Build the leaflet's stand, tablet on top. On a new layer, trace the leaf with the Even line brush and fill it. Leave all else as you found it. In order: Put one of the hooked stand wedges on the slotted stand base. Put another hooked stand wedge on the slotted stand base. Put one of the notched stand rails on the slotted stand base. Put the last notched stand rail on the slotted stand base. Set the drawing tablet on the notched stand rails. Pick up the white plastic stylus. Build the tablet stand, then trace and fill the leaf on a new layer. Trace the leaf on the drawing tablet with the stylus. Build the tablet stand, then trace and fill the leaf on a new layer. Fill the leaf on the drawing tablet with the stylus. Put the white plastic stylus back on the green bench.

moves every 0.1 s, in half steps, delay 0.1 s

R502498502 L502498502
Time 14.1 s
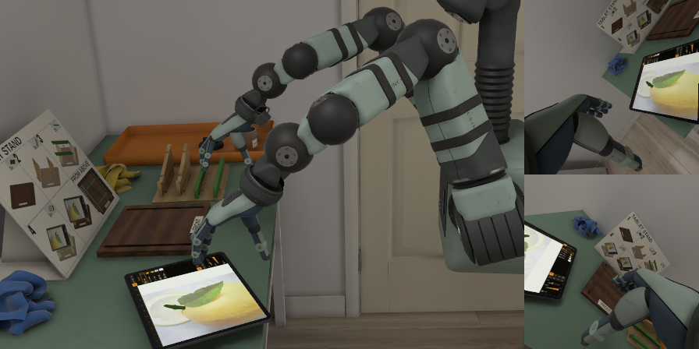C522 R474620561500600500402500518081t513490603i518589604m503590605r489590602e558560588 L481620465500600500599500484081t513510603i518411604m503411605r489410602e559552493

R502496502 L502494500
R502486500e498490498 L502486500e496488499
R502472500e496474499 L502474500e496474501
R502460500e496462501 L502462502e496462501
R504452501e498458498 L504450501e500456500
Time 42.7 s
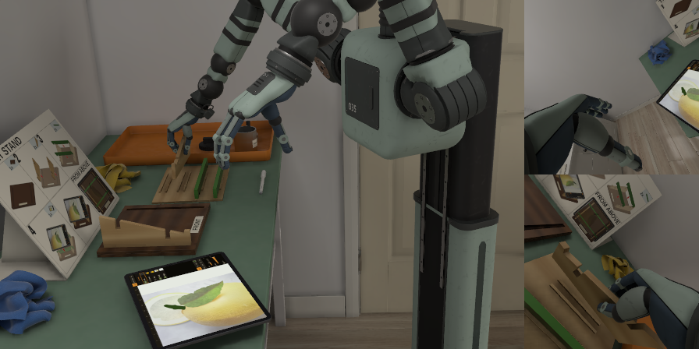C522 R433650674500600499400500499006t513529605i518548605m503547605r489546602e497544670 L492580463500600500594500535081t513510603i518411604m503411605r489410602e546512526

R497484468491470504500e487500488
R497486464491466506500
R494492462491464506500
R494496462491464504500
R494498462491466504500
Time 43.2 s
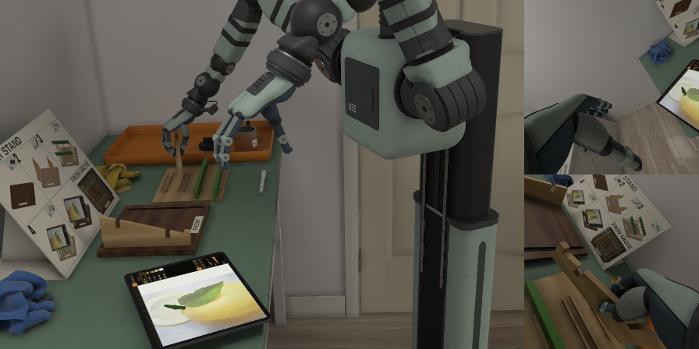C522 R431648665498600491405495471006t513529605i518548605m503547605r489546602e496545670 L492580463500600500594500535081t513510603i518411604m503411605r489410602e546512526

R494496462491466506500
R494498460491464506500
R494498460491464504500
R494498462491464504500
R494496462491464504500e492534510
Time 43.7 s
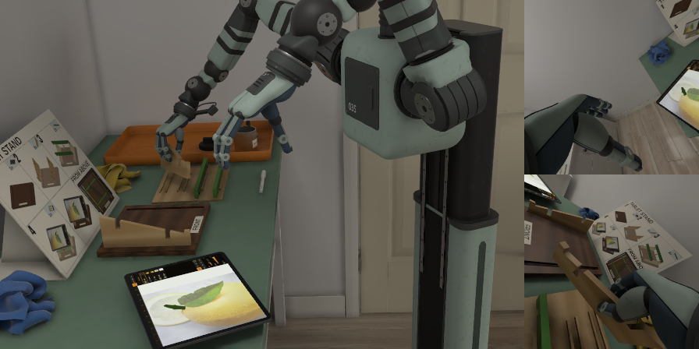C522 R429648655499598482419488443006t513529605i518548605m503547605r489546602e493551671 L492580463500600500594500535081t513510603i518411604m503411605r489410602e546512526

R494498462491466506500e492538512
R494496462491466506500
R494498462491464504500
R494498460491464504500
R494498460491466504500
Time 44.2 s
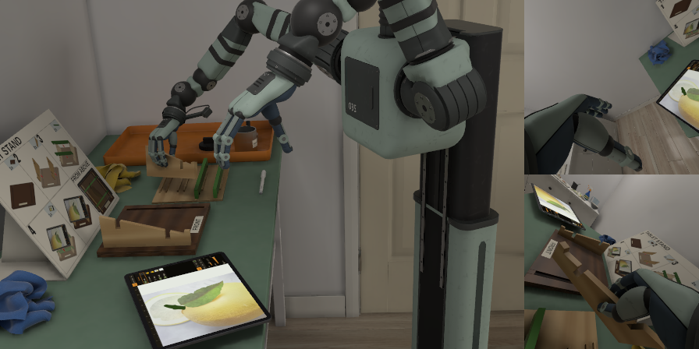C522 R427648645502597474442480421006t513529605i518548605m503547605r489546602e490560673 L492580463500600500594500535081t513510603i518411604m503411605r489410602e546511526

R494496460489466506500
R494496462489464506500
R494498462491464506500t498510497r501498499
R494498460491464504500
R494498460491466504500
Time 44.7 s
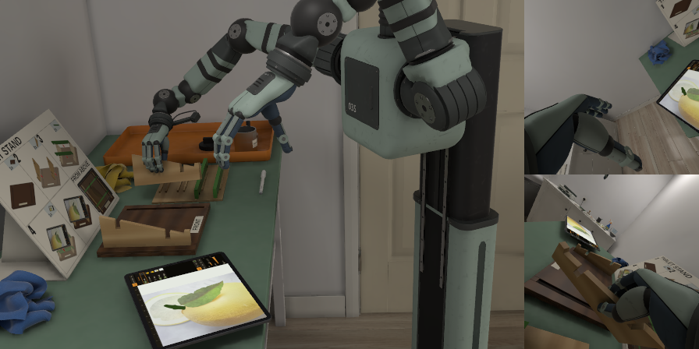C522 R424648634507594467471470409006t513529605i518548605m503547605r490546602e484572669 L492580463500600500594500535081t513510603i518411604m503411605r489410602e546511526

R494500462491468504500
R494506462491468506500
R498516472493476504500
R501526484496488503500
R503524493
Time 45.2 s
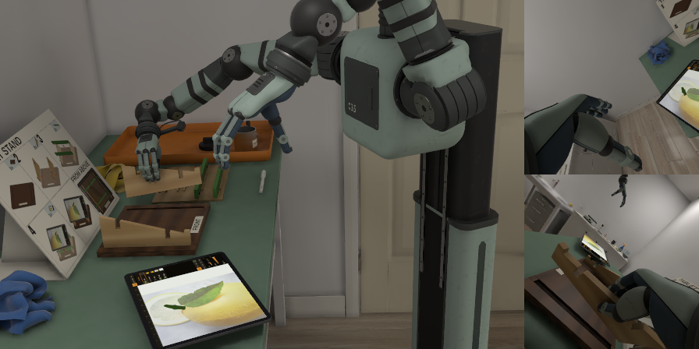C522 R423651626514592463496463407006t513529605i518548605m503547605r490546602e479588662 L492580463500600500594500535081t513510603i518411604m503411605r489410602e546511526

R504510497500498500500
hold
R504496497
hold
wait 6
R504502497
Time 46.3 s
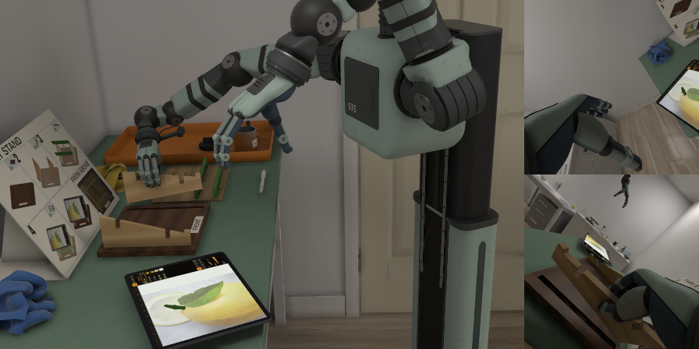C522 R423653626514592463497463407006t513529605i518548605m503547605r490546602e478592660 L492580463500600500594500535081t513510603i518411604m503411605r489410602e546511526

R503508495500502500500
R503512495
R503512495502502500500
R504512497
R504510499
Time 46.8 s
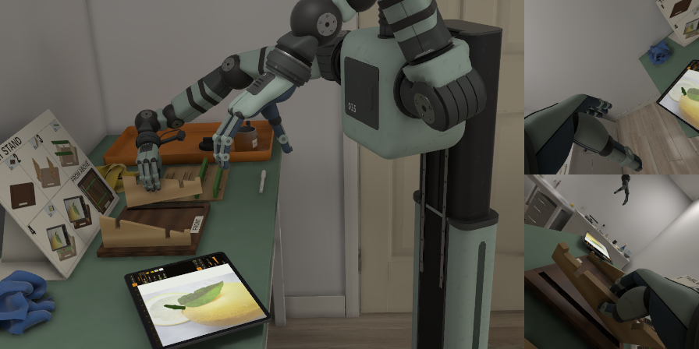C522 R422656625514592463496464407006t513529605i518548605m503547605r490546602e478593660 L492580463500600500594500535081t513510603i518411604m503411605r489410602e546511526

R505508503
R503504504
R505502505
R504500501502500500500
R503498493514498499500
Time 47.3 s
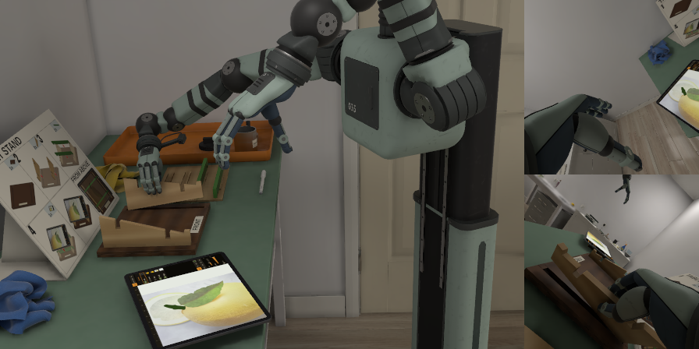C522 R423659626514592464496464407006t512529605i518547605m503547605r490546602e478595659 L492580463500600500594500535081t513510603i518411604m503411605r489410602e546511526

R499496484528494498500
R500496480536492499500t500511496
R500498482538492498500
R500500482539494500500
R503502483537494503500
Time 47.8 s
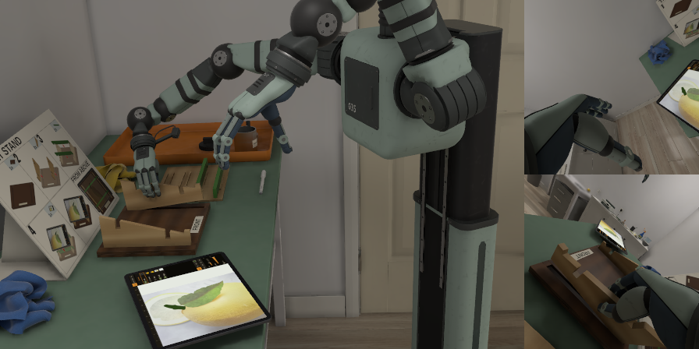C522 R422659624517598490501490401006t513529604i518548605m503547605r490546602e473585653 L492580463500600500594500535081t513510603i518411604m503411605r489410602e546511526

R506506489524496509500
R507508494511500514500
R508508498503500516500
R508508500501500516500
R508508498500500512500
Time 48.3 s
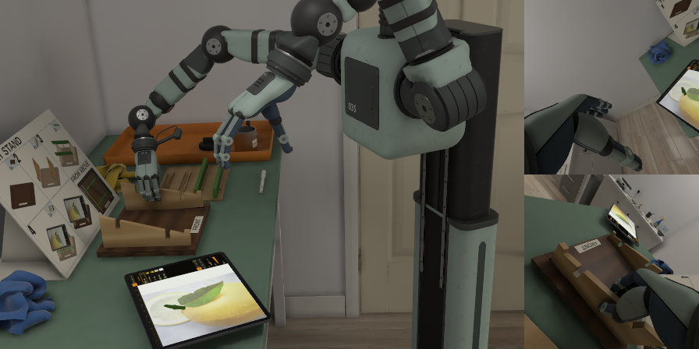C522 R422661622507600505503505400006t513529604i518548605m503547605r490546602e469572643 L492580463500600500594500535081t513510603i518411604m503411605r489410602e546511527

R508506498500500510500
R506504499
R506504499
hold
hold
hold
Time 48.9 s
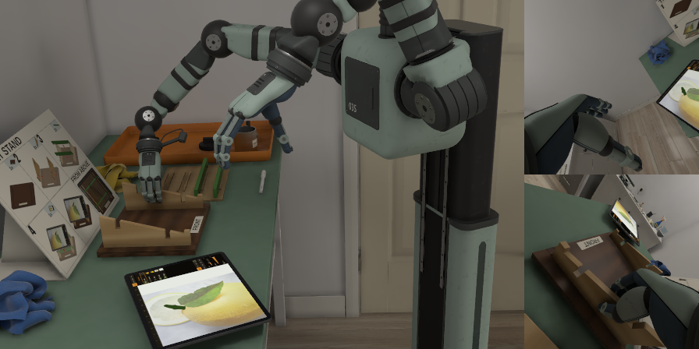C522 R423662622500600505502505400006t513529604i518548605m503547605r490546602e469568642 L492580463500600500594500535081t513510603i518411604m503411605r489410602e546511526

Rt500505499i500497499m500499500r500499500
Rt499500500i500499500m500499500r500499500
Rt500499500i500501500m500501500r500501500
hold
Rt500500499i500502500m500502500r500502500
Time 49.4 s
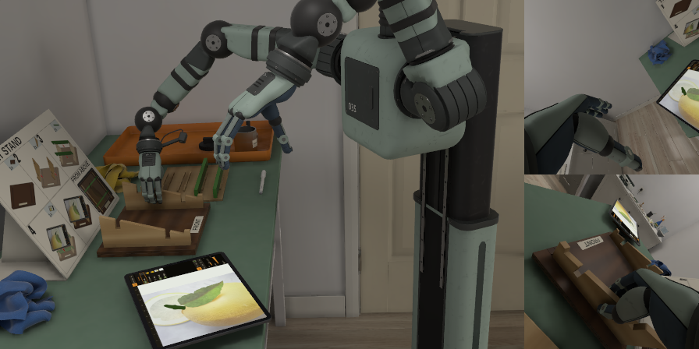C522 R423663622501600505502505400008t512527605i518548605m503547605r490546602e469569642 L492580463500600500594500535081t513510603i518411604m503411605r489410602e546511526

Rt500499500i500502500m500502500r500502500
Rt500495500i500505500m500506500r500506500
R504498499t500492500i500509500m500510500r500511500
Rt500490500i500511500m500512500r500512500
Rt500490500i500511500m500512500r500510500
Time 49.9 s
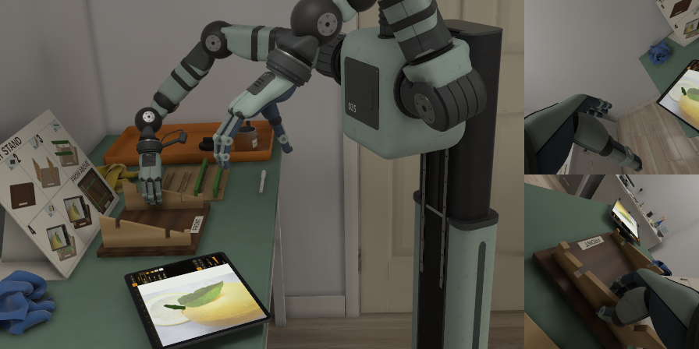C522 R423663622501600505502505400021t512522604i518555605m503555605r490554602e469569642 L492580463500600500594500535081t513510603i518411604m503411605r489410602e546511526

Rt500494500r500509500
Ri500504500m501504500
hold
hold
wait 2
R504488499
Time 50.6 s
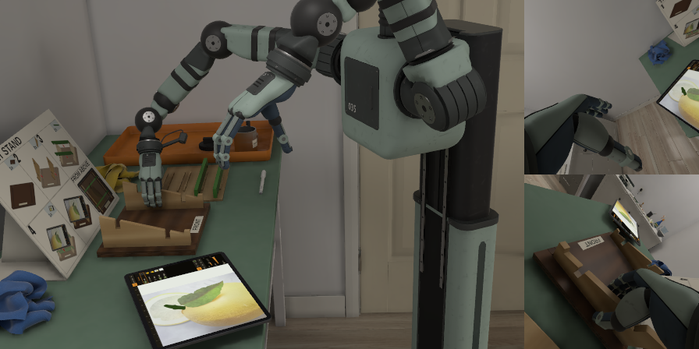C522 R423663622501600505502505400038t512514604i518564605m504565605r490565602e469569642 L492580463500600500594500535081t513510603i518411604m503411605r489410602e546511526

R504472499
R504450499
R504426501500502502500
R508422509500510502500
R515440521500524500500
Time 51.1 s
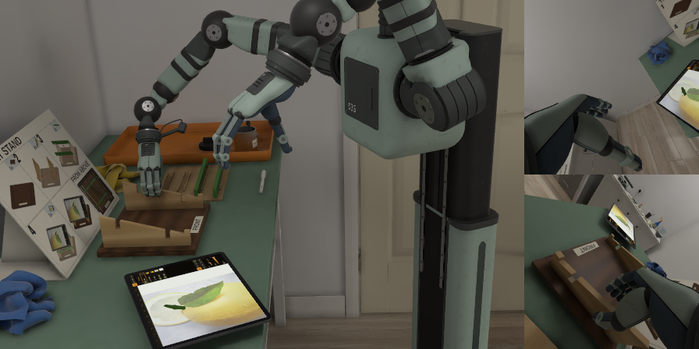C522 R423654623500600505502505400038t512514604i518564605m504565605r490565602e471561642 L492580463500600500594500535081t513510603i518411604m503411605r489410602e546511526

R519464533500534500500
R520484539500536500500
R521496541498538500500
R521500541498538500500
R520498539500538502500
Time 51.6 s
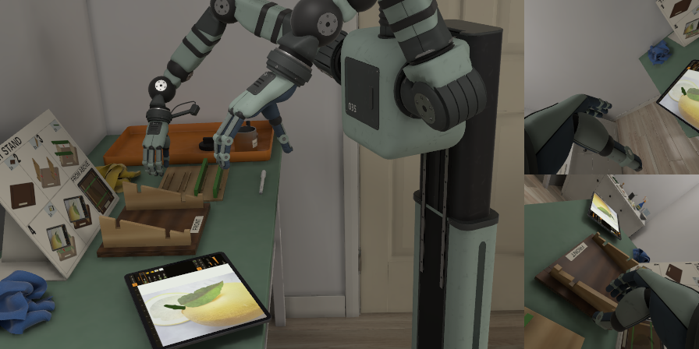C522 R427645631501600504474504404038t512514604i518564605m504565605r490565602e477548646 L492580463500600500594500535081t513510603i518411604m503411605r489410602e546511526

R520496539500538502500
R522496538500538500500
R522498538500538500500
R520498539500538502500
R520498539500538502500
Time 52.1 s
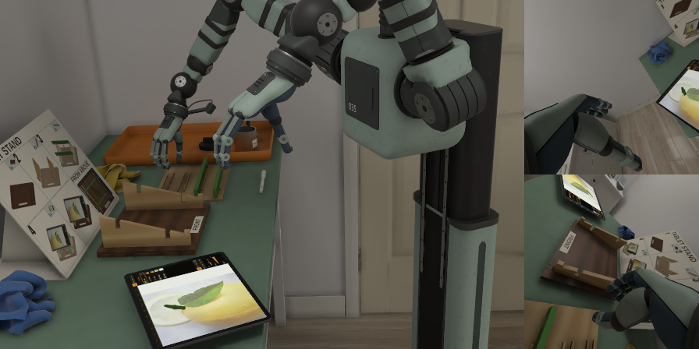C522 R432645641502600503442504418038t512514604i518564605m504565605r490565602e483542652 L492580463500600500594500535081t513510603i518411604m503411605r489410602e546511526

R520498539498538500500
R520498539498538500500
R521498541500538500500
R523498540500538502500
R522498538500540502500
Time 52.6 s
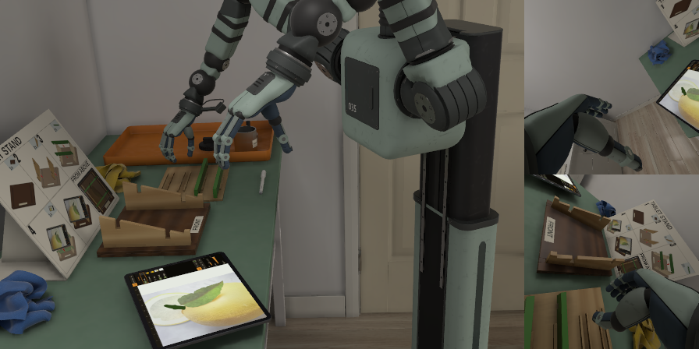C522 R437645652502600502418503443038t512514604i518564605m504565605r490565602e489538656 L492580463500600500594500535081t513510603i518411604m503411605r489410602e546511526

R522498538500540502500
R520498539500538500500
R520498539500538500500
R520500539498538500500
R521506541500538502500
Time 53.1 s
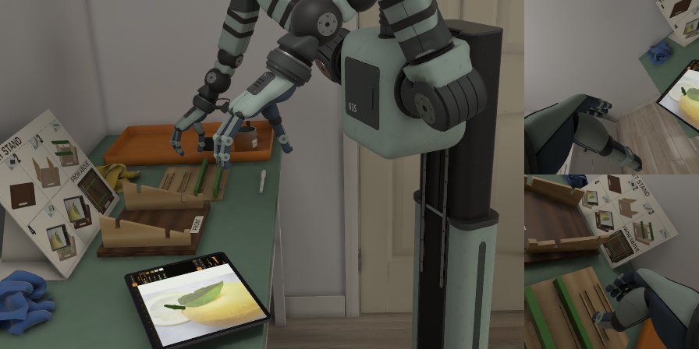C522 R442645662501600501403501475038t512514604i518564605m504565605r490565602e493535658 L492580463500600500594500535081t513510603i518411604m503411605r489410602e546511526

R519526535500534502500e502516520
R516556527500526500500
R511570516500518500500
R506558507
R502534502
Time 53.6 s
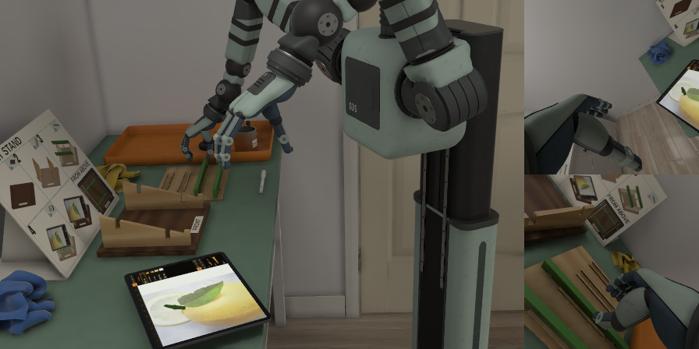C522 R446655670501600500400501502038t512514604i518564605m504565605r490565602e492542664 L492580463500600500594500535081t513510603i518411604m503411605r489410602e546511526

R504512499
R504500497
hold
hold
hold
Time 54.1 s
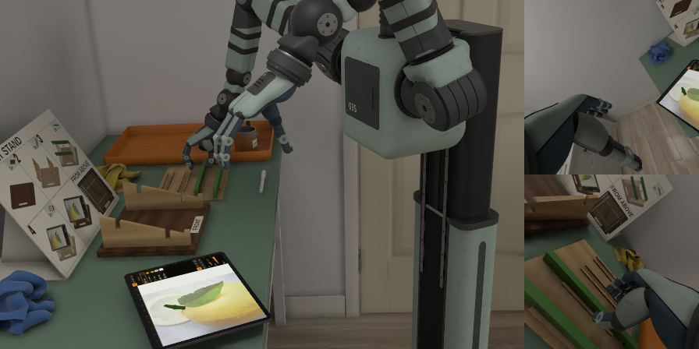C522 R446660671501600501400501503038t512514604i518564605m504565605r490565602e491546666 L492580463500600500594500535081t513510603i518411604m503411605r489410602e546511526

hold
hold
R504512499t500505500i500496500m500496500r500497500
R502526500498500502500t500506500i500495500m500495500r500495500
R502534502i500495500m500495500
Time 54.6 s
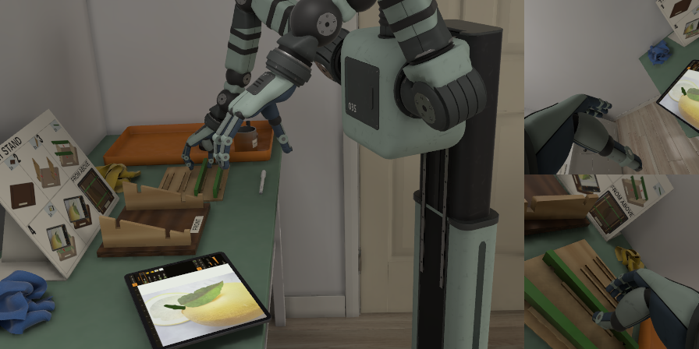C522 R446661671501600500400501503036t512515604i518564605m504564605r490565602e490547666 L492580463500600500594500535081t513510603i518411604m503411605r489410602e546511526

R500532502t500504500i500498500m500499500r500496500
R502520502t501508498i500496499m500498499
Rt500501500i500499500m500499500
Rt500498500
hold
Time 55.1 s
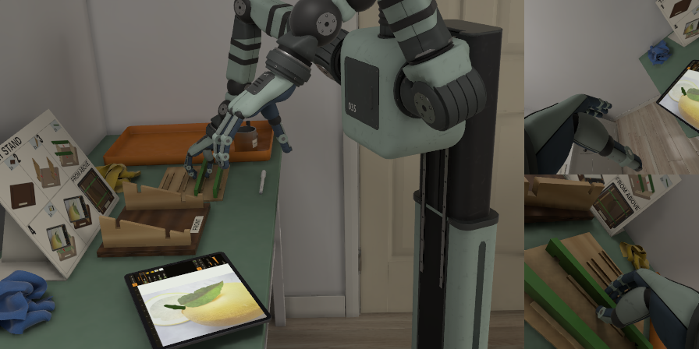C522 R446668671500600500400500503022t513524604i518557605m504559605r490559602e490553669 L492580464500600500594500535081t513510603i518411604m503411605r489410602e546511526

Rt500500501i500499500m500499500r499499500
Rt500504500i500495500m500495500r499495500
hold
Rt500505500i500495500m500495500r500495500
Rt500504500i500495500m500495500r500495500
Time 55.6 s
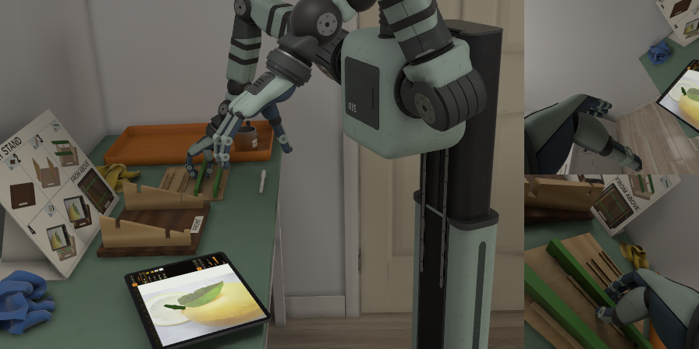C522 R446667671500600500400500503019t513523604i518555605m504555605r489555602e490553669 L492580463500600500594500535081t513510603i518411604m503411605r489410602e546511526

Rt500504500i500495500m500495500r500495500
Rt500504500i500495500m500495500r500495500
Rt500504500i500494500m500495500r500495500
Rt500504500i500494500m500495500r500495500
Rt500501500i500498500m500499500r500494500
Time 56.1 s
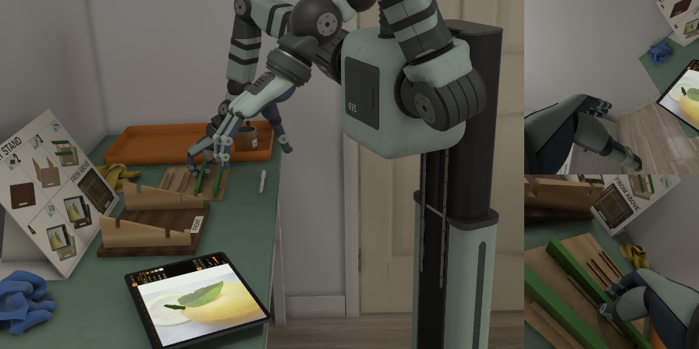C522 R446667671500600500400500503008t513528605i518549606m504549606r489549602e490553669 L492580463500600500594500535081t513510603i518411604m503411605r489410602e546511526

Rt500506498i499497498m500499499r501499500
Rt501511496i499496497r501498499
R504498499m500499499r501497499
R504490497t501511497i500494498m500497499r500497499
R502480498
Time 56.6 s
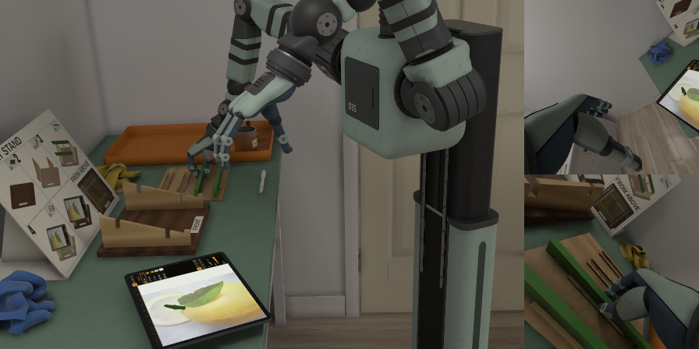C522 R446667671500600500400500502006t513529604i517548605m504548605r489547603e490553669 L492580463500600500594500535081t513510603i518411604m503411605r489410602e546511526

R502466500
R502452500
R504434497
R504424497
R502428500
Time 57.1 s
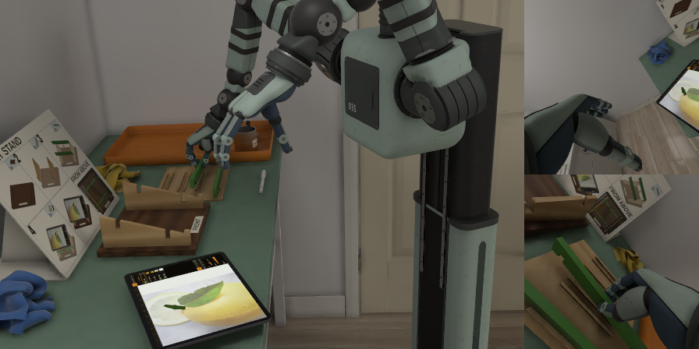C522 R446658671500600500400500503006t513529605i518548606m504547605r489546603e491544665 L492580463500600500594500535081t513510603i518411604m503411605r489410602e546511526

R502442500e520456479
R502468500e514476491
hold
R502498500
hold
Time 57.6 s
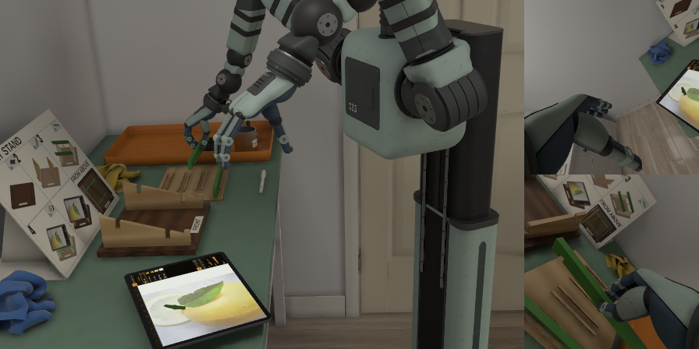C522 R446646671500600500400500503006t513529605i518548606m504547605r489546603e495535661 L492580463500600500594500535081t513510603i518411604m503411605r489410602e546512526

hold
Rt499510497
R500494492
R494490479
R483486459
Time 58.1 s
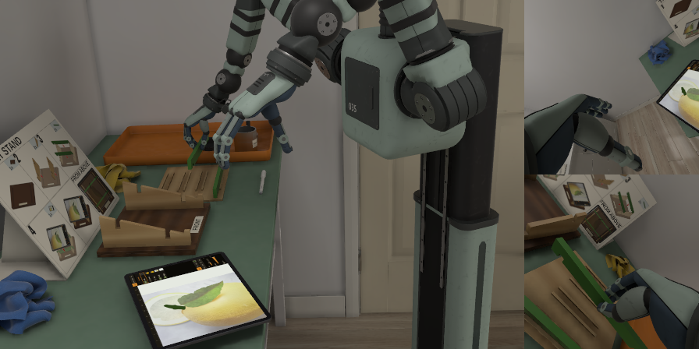C522 R445646670500600500400500503006t513529605i518548606m504547605r489546603e495535660 L492580463500600500594500535081t513510603i518411604m503411605r489410602e546512526

R473482436500498498500
R463482418
R458488406500498498500
R458496405500498498500
R458498405500498498500
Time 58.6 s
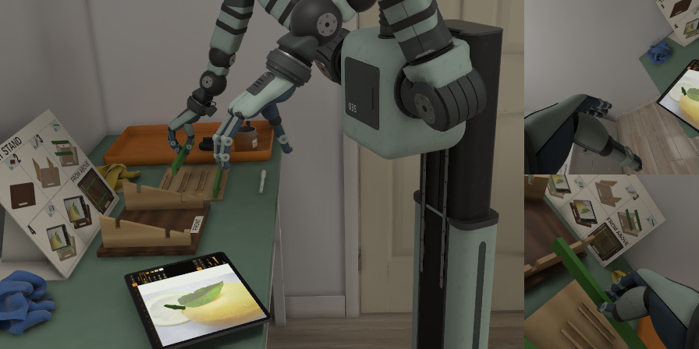C522 R436643651501600499400501501006t513529605i518548606m504547605r489546603e491531649 L492580463500600500594500535081t513510603i518411604m503411605r489410602e546512526

R456498403500498498500
R457498403500498498500
R457498403
R457498403500498500500
R456498403500496498500
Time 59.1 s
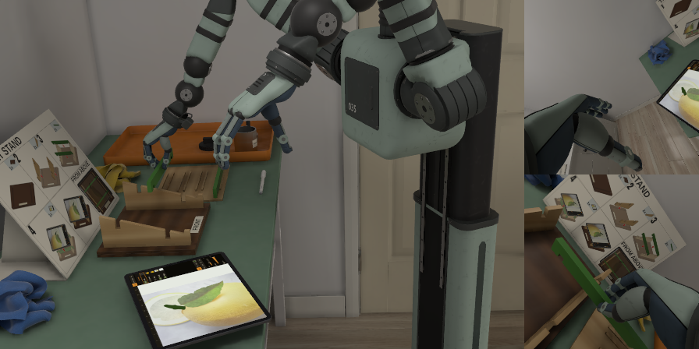C522 R424643626503600499400503500006t513529605i518548606m504547605r489546603e483532631 L492580463500600500594500535081t513510603i518411604m503411605r489410602e546512526

R456498405
R459498408
R461498412498498500500
R469504429
R481514457500498498500
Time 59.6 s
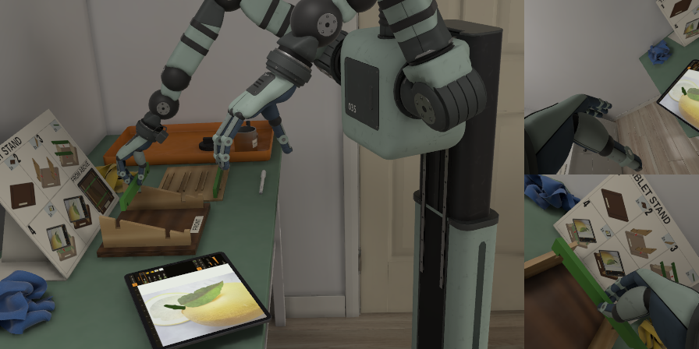C522 R412643602504600498400504497006t513529605i518548606m504547605r489546603e479537615 L492580463500600500594500535081t513510603i518411604m503411605r489410602e546511526

R492518483
R499510496
hold
hold
hold
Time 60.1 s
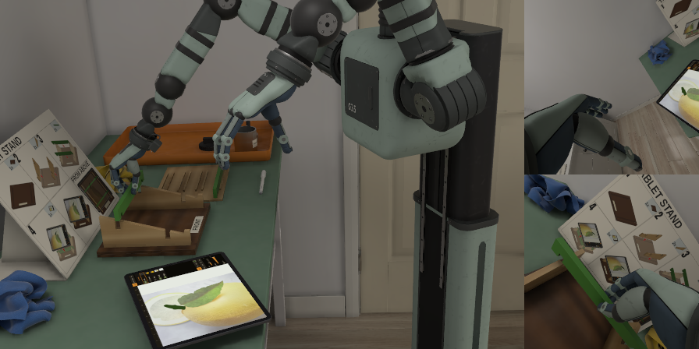C522 R410646598505600499400505497006t513529605i518548606m504547605r489546603e477541611 L492580463500600500594500535081t513510603i518411604m503411605r489410602e546511527

hold
hold
R501498504
hold
R500498502
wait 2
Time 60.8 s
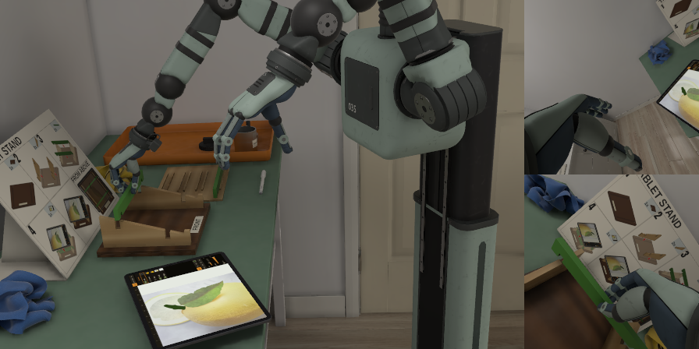C522 R410646598505600499400504497006t513529605i518548606m504547605r489546603e477541611 L492580463500600500594500535081t513510603i518411604m503411605r489410602e546511526

Rt498510497m500498499r501497499
hold
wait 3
R500504500502502500500
R498510498504504501500
R497512496504504501500
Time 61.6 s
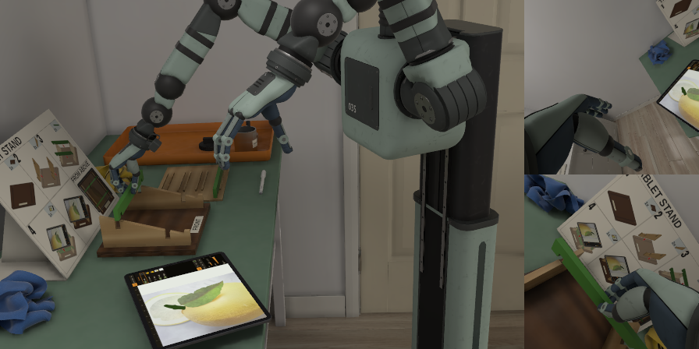C522 R410646599505600499400505497006t513529605i518548606m504547605r490545603e476542611 L492580463500600500594500535081t513510603i518411604m503411605r489410602e546511526

R500510498
R502510502
R502510502
R502508502
R500506500
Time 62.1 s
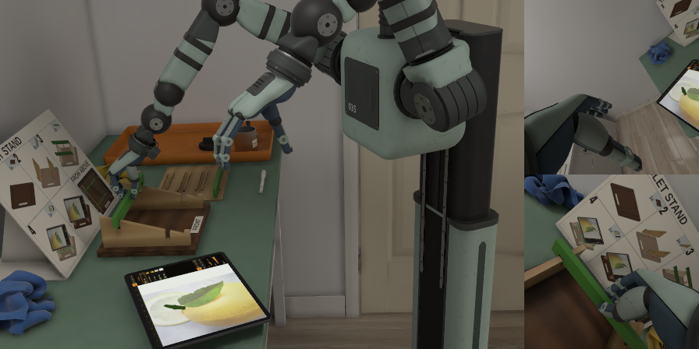C522 R409650598504600501400504499006t513529605i518548606m504547605r490545602e475545609 L492580463500600500594500535081t513510603i518411604m503411605r489410602e546511526

R498502500
R496500501
R498502500
R502504500
R502508500500500500500
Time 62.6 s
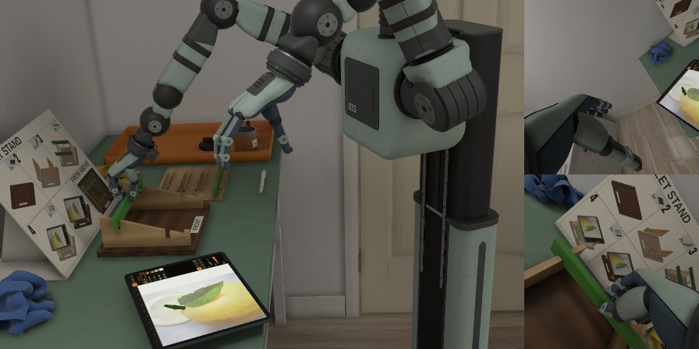C522 R409651598504600501400504499006t513528605i518547605m504547605r490545603e474546609 L492580463500600500594500535081t513510603i518411604m503411605r489410602e546511526

R502512502
R504514501
R504514501
R504514499
R502510500
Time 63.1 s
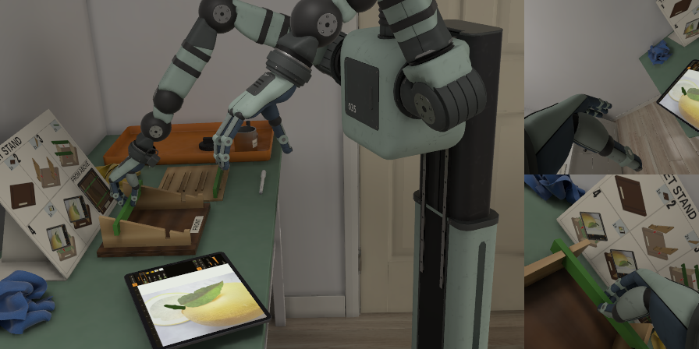C522 R409654598505600501400505499006t512529605i518547605m504547605r490545603e473548608 L492580463500600500594500535081t513510603i518411604m503411605r489410602e546511526

R502506500t500510497i500495499m500499500
hold
hold
hold
Rt500505499i500498499r500499499
Rt500501500i500501500m500501500r500501500
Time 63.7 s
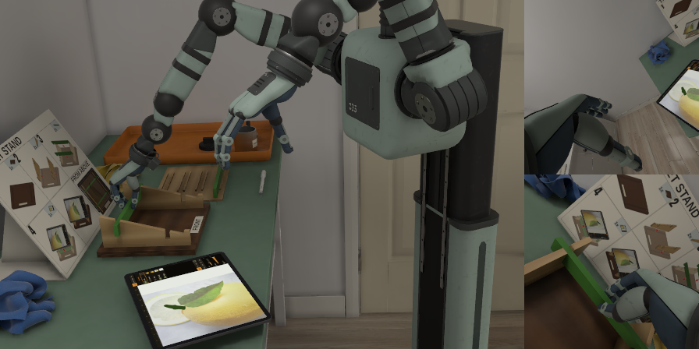C522 R409655598504600501400504499006t512528605i518547606m504547606r490545603e473550608 L492580463500600500594500535081t513510603i518411604m503411605r489410602e546511526

Rt500499500
Ri500501500r500501500
Rt500499500i500501500m500501500r500501500
Rt500499500i500502500m500502500r500502500
Rt500495500i500505500m500506500r500505500
Rt500493500i500509500m500508500r500511500
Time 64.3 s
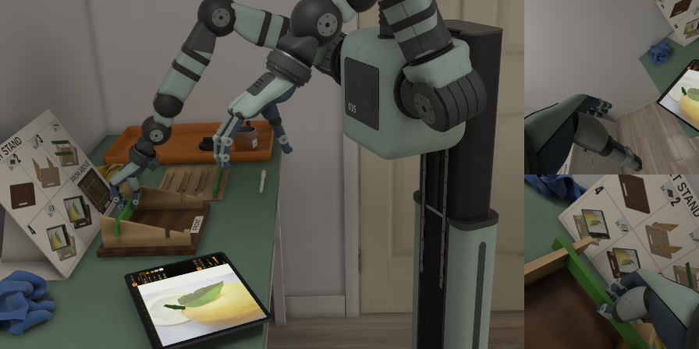C522 R409656598505600501400505499010t512526605i518549606m504549606r490547602e473550608 L492580463500600500594500535081t513510603i518411604m503411605r489410602e546511526

Rt500491499i499510499m500510499r500511500
Rt500490499i499511499m500511500r500509500
Ri500508499m500509500r500509500
Rt500496500i500505500
hold
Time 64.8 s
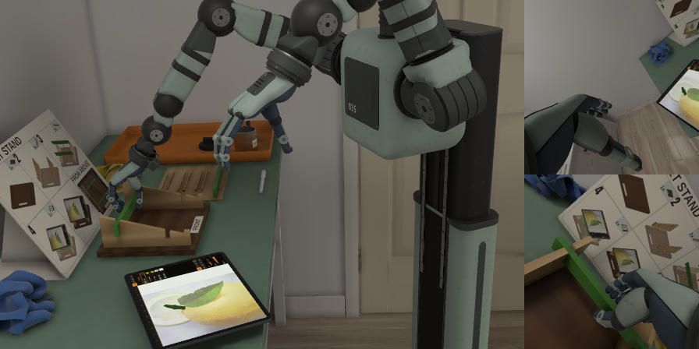C522 R409656598504600501400504499035t512515604i518562605m503562605r490560602e473550608 L492580463500600500594500535081t513510603i518411604m503411605r489410602e546511526

hold
hold
hold
R502490502
R502474502
R508456511
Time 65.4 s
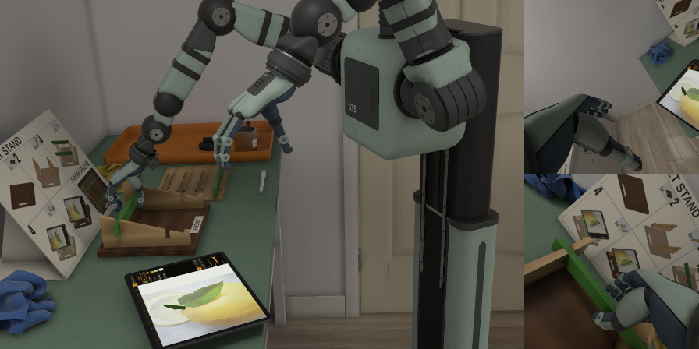C522 R409655598505600501400505499038t512514605i518564605m503565605r490565603e473549608 L492580463500600500594500535081t513510603i518411604m503411605r489410602e546511526

R520442529
R537450552
R552472573
R558490584500502502500
R559498590
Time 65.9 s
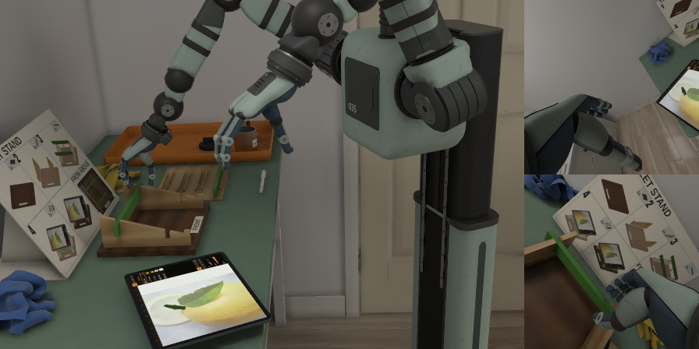C522 R417645610504600501400504499038t512514605i518564605m503565605r490565603e478538616 L492580463500600500594500535081t513510603i518411604m503411605r489410602e546511526

R561498588
R563498589498500502500
R563498589498502502500
R561498589
R561498588
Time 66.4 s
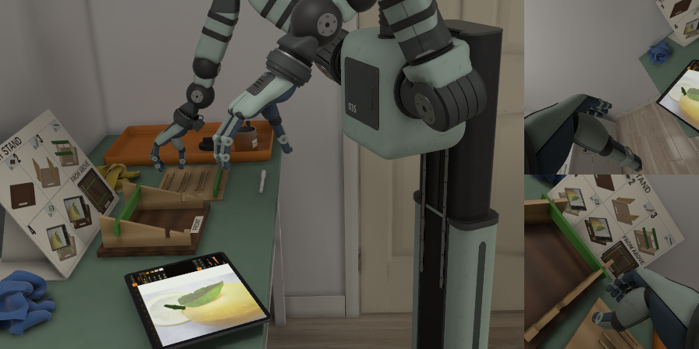C522 R433645634502600500400502501038t512514605i518564605m503565605r490565603e484532633 L492580463500600500594500535081t513510603i518411604m503411605r489410602e546511526

R561498588500500502500
R561498589500502502500
R561498589500502502500
R563504587
R560516584498502502500e516520548
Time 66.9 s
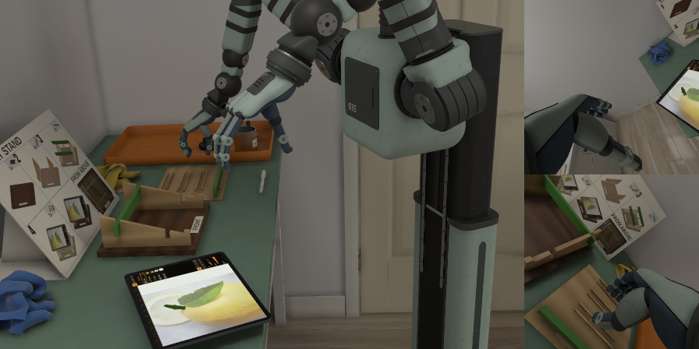C522 R449645657501600500400501502038t512514605i518564605m503565605r490565603e493530652 L492580463500600500594500535081t513510603i518411604m503411605r489410602e546511526

R551536571e499538543
R535560550e490558551
R520566527
R508554511
R504534501
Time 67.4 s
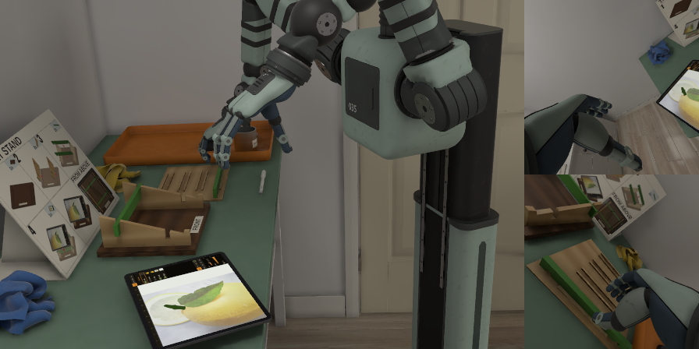C522 R458658671501600499400501503038t512514605i518564605m503565605r490565603e494541666 L492580464500600500594500535081t513510603i518411604m503411605r489410602e546512526

hold
hold
hold
R500498500
hold
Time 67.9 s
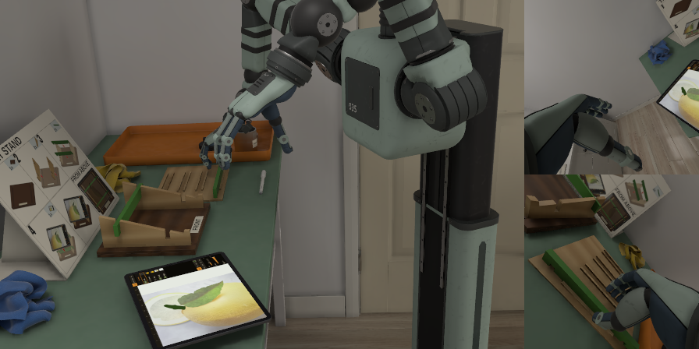C522 R458660671501600500400501503038t512514605i518564605m503565605r490565603e494545668 L492580463500600500594500535081t513510603i518411604m503411605r489410602e546512526

hold
R504512499t501505500i500497500m500496500r500496500
R504528497t501506500i500495500m500495500r500495500
R502536498i500495500m500495500r500495500
R502532500i500498500m500499500
